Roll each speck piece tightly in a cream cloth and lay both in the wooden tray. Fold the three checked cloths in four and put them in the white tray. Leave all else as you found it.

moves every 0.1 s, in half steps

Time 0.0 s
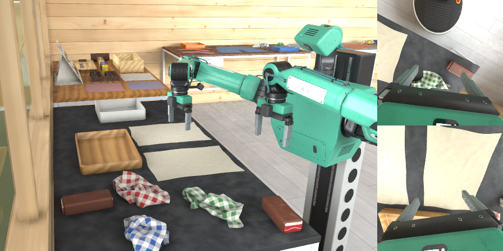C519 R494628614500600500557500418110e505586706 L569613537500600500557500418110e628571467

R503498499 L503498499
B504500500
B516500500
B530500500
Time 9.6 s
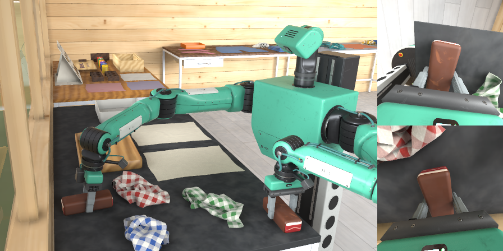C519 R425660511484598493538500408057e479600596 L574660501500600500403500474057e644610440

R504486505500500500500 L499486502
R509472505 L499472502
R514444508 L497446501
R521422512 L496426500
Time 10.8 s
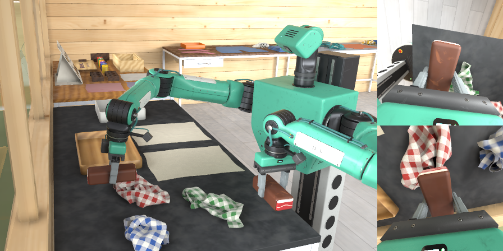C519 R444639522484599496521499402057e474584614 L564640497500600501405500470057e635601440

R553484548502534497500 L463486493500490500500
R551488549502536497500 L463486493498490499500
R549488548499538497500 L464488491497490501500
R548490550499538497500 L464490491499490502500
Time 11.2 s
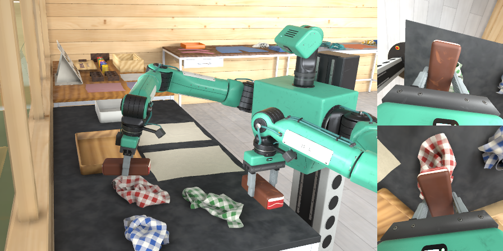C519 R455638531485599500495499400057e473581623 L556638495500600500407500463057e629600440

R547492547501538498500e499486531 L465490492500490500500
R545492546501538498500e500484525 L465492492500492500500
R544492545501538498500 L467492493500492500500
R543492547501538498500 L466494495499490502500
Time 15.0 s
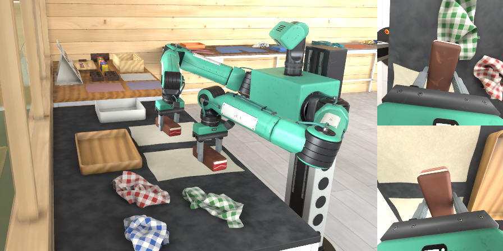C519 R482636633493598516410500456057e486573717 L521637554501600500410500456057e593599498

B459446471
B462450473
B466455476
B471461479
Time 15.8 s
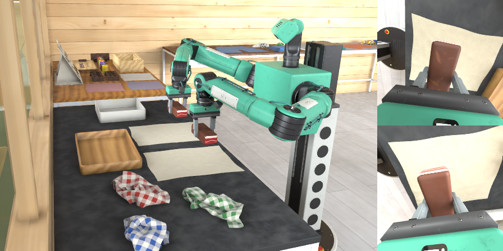C519 R489636689495599516406500467057e503573771 L519637607500600500406500467057e583599541

hold
hold
hold
R504494505
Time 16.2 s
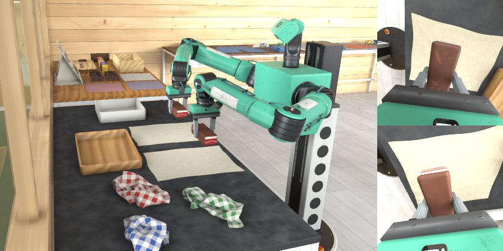C519 R489636688495598517406501467057e503573772 L519637606501600500406501467057e583599542

hold
hold
hold
R503508499 L502508501
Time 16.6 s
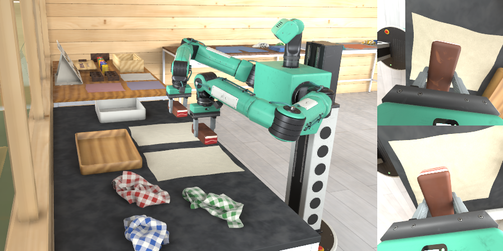C519 R490636689495598517406500467057e503573772 L519637606500600500406500467057e583599542

R503522502 L502522501
R503548502 L500548500
R504568500500502500500 L498568499
R504574500 L497574498500502500500
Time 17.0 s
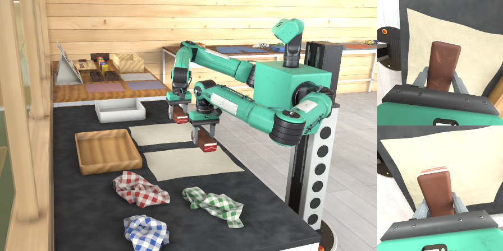C519 R490646689495598517406501467057e502578771 L518647606500600500406500467057e584604541

R504566500 L498566499
R503550502e492524493 L500550500
R505534503e495514493 L502532501
R503516502e497506496 L502516501
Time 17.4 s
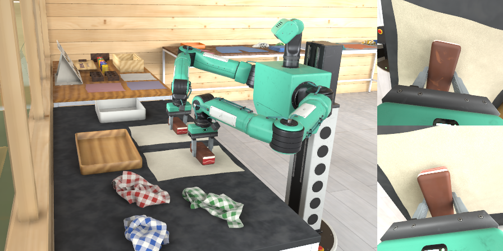C519 R490657689495598517405501468057e500583770 L518658606501600500405501468057e584609541

R503506502 L503506502
hold
R502498501499500502525 L502498501499500502525
hold
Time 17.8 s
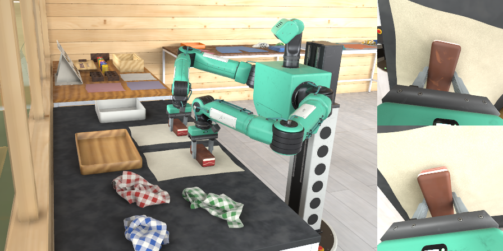C519 R490660689494598517405500467058e500583770 L518660606500600500405500468068e584610541

hold
hold
hold
hold
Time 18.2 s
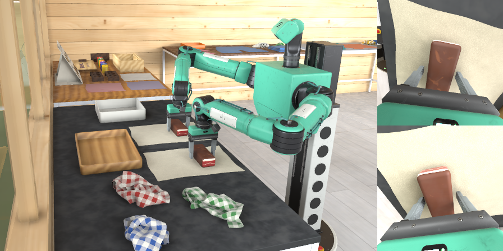C519 R490659689494598517405500468082e500583770 L518660606500600500405500468082e584610541

hold
R503486499 L502486501
R503472499 L502472501
R502446497 L502446501e498474499
R505430491 L504430500e495462502
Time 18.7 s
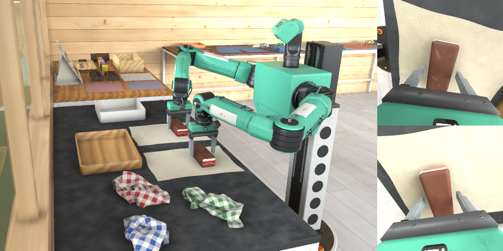C519 R490654688494598517405500468082e501581770 L518655606500600500405500468082e584607541

R512440479498500499500 L507440499
R522468469498500499494 L511466497501500498494
R536486447495500497500 L522486489
R552496428490500497494 L535496483500500500492
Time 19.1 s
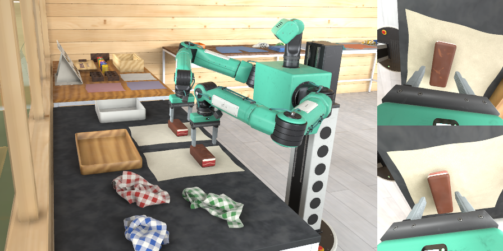C519 R494646682495599514405500468076e500577765 L520646605500600500405500468076e585603540

R565500417489500496500e489498434 L546500480
R571500414489500496493e490496428 L549500477500500500493
R573502415489500496500 L552502476
R574504416489500496492 L552502476500500500492
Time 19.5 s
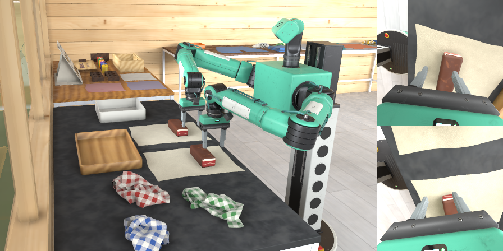C519 R508646664498600507405500468063e498576751 L530647600500600500405500468063e595604535

R573504419490500497500 L551502478
R573504419490500497491 L552502476500500500491
R570510424e505504418 L554508477
R567520430497500498492e507506417 L551518478500500500492
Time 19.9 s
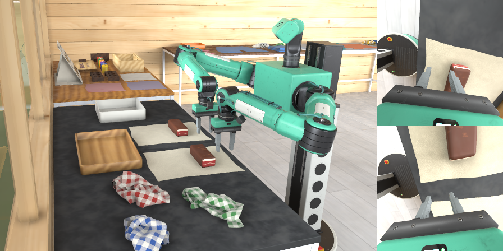C519 R523648647500600501405500468046e498577734 L540648595500600500405500468046e606605531

R556538444 L543538480
R543552460498500499497 L534552484500500500497
R527548476 L523546492
R518530487 L515530497
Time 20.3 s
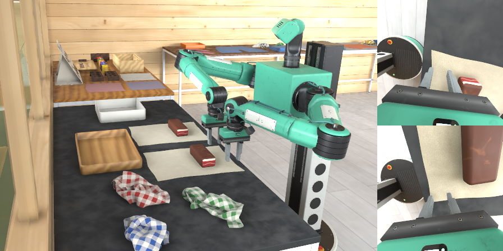C519 R532657637500600501405501468035e500582721 L548657591499600500405500468035e616608529

R509512496497500501500
R504502500 L503502502
hold
hold
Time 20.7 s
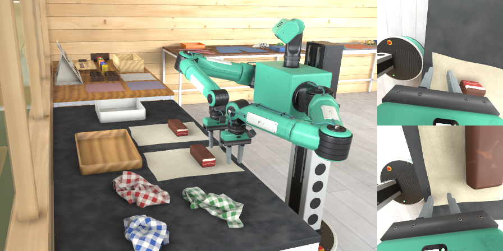C519 R533659636500600500405500468035e500583720 L548659591500600500405500468035e617609528

hold
hold
R500498504 L499498502
L498498503
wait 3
R501500503 L501500503
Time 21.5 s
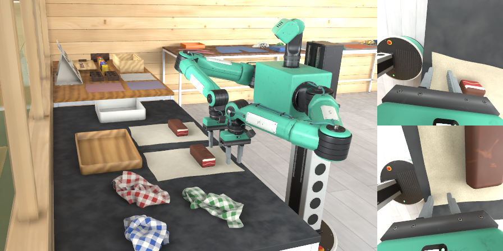C519 R533659636500600500405500468035e500583720 L548659591500600500405500468035e616609528

R501502503 L501502503
R499506502 L501508503
R499510502 L502512501
R499512502 L500514500
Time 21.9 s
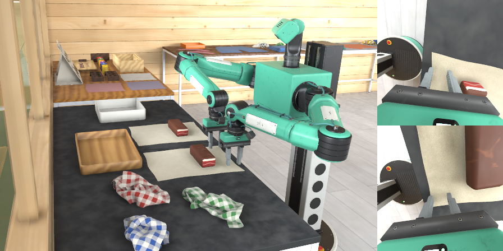C519 R533660636500600500405500468035e499583720 L548661591500600500405500468035e616610528

R499512502 L499512502
R499508502 L499510502
R501506503 L501506503
hold
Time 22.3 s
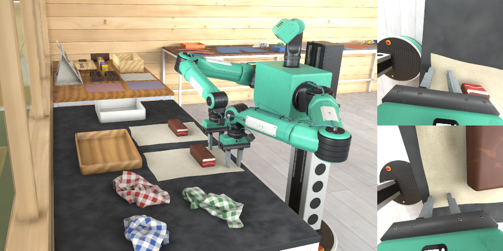C519 R533661636500600500405500468035e499584720 L548663591499600500405500468035e616611529

hold
R497504501500500500490 L497502501500500500490
R494502499500500500490 L494502499500500500490
R491502500500500500493 L492502498500500500494
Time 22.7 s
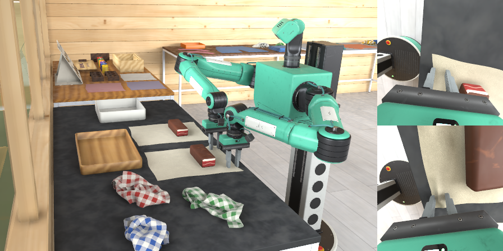C519 R532661636500600500405500468025e499584720 L547663591500600500405500468025e616611529

R491502500500500500490 L491502500500500500490
R491502500500500500493 L491502500
R491502500499500502492 L492502498500500500492
R491502500 L492502498
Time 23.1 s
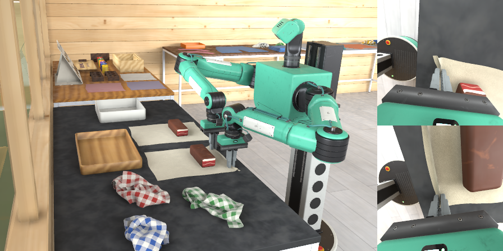C519 R530661635500600500405500468005e499585720 L545663590500600501405500468005e615611529

R493502501500500500495 L494502499499498502495
R493502501 L494502499
R496502500 L496502500500500500500
R497502501
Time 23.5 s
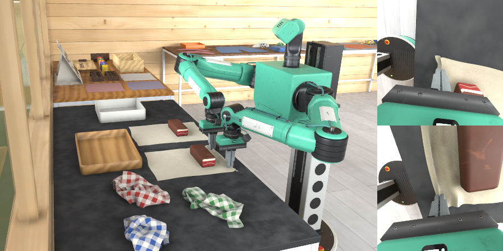C519 R529661635500600500405500468002e499585720 L544663590500600501405500468002e614611529

hold
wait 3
R501500503 L502498501
R504496505 L505494503e500492500
R512488507 L513488505
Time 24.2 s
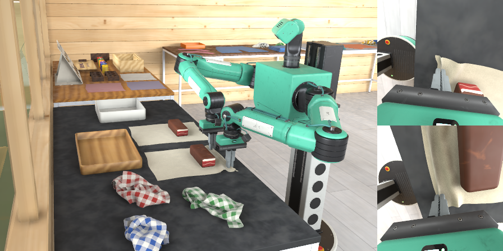C519 R529661635500600500405500468002e499585720 L544663590500600501405500468002e614610529

R520482509 L520482509
R530480512 L528482511
R533486514 L534486512
R538492514 L536490513
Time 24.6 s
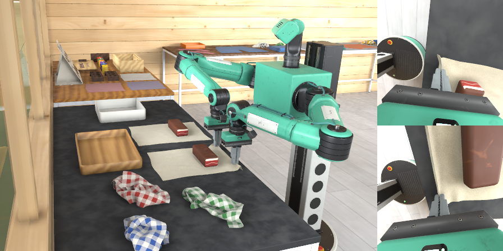C519 R535658637500600500405500468002e500583721 L550660592500600501405500468002e617609528

R536494513e505490491 L536494513
R533496514 L534496512
R530498512 L533498511
R524498511 L525498509
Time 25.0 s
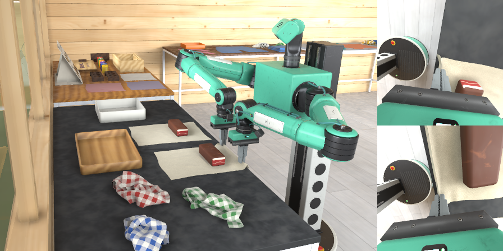C519 R542658639500600500405500468002e500581720 L557659594500600501405500468002e621609528

R516498509 L515498506
hold
hold
hold
R499494502501500498500 L501494503499500497500
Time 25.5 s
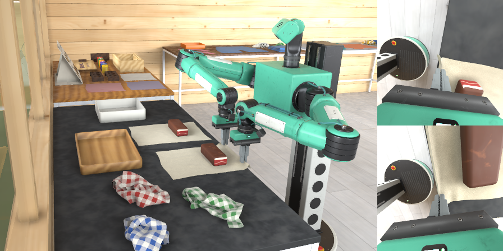C519 R543658640500600500405500468002e500580719 L558659595500600501405500468002e622609527

R497488501502500497500 L499488502500500496500
R493478501503500490500 L494478499503500490500
R489470499504500484500 L488470498504500484500
R481466496507500479500 L482464495505500478500
